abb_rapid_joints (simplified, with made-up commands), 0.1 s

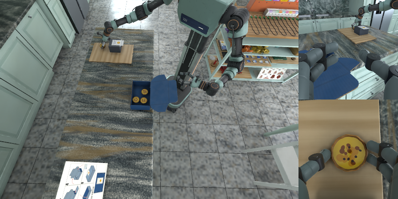R joints 20 45 44 33 -50 113, 495 -726 916, 30 -36 -88, -76 -64 0, 56, tips 0 -37 145, 12 36 147, -12 36 146. L joints -6 32 104 114 -73 7, 429 152 1130, 18 -98 -10, -98 -17 -2, 32, tips 0 25 145, 12 -24 146, -12 -24 147. Torso joints 871. Base. Camera 1036 352 1910, -36 -28 -89, -66 75 3
T_ROB_R: MoveAbsJ [20.4,45.3,43.9,32.5,-50.0,113.1], v10, fine, tool0;
T_ROB_R: g_MoveTo 55.8;
T_ROB_R: Set_thumb [0.0,-36.8,145.0];
T_ROB_R: Set_index [11.5,36.5,146.6];
T_ROB_R: Set_middle [-11.5,35.8,146.3];
T_ROB_L: MoveAbsJ [-6.2,32.0,104.3,114.1,-73.0,6.8], v10, fine, tool0;
T_ROB_L: g_MoveTo 32.1;
T_ROB_L: Set_thumb [0.0,25.4,145.2];
T_ROB_L: Set_index [11.5,-23.5,146.2];
T_ROB_L: Set_middle [-11.5,-24.0,146.8];
Set_torso [871.0];
Set_base [0.0,0.0,0.0];

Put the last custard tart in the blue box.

T_ROB_R: MoveAbsJ [20.4,45.3,43.8,32.5,-50.0,113.1], v10, fine, tool0;
T_ROB_R: g_MoveTo 38.5;
T_ROB_R: Set_thumb [0.0,-32.9,145.0];
T_ROB_R: Set_index [11.5,32.1,146.6];
T_ROB_R: Set_middle [-11.5,31.4,146.2];
T_ROB_L: g_MoveTo 31.7;
T_ROB_L: Set_thumb [0.0,25.5,145.2];
T_ROB_L: Set_index [11.5,-23.9,146.3];
T_ROB_L: Set_middle [-11.5,-23.5,146.0];
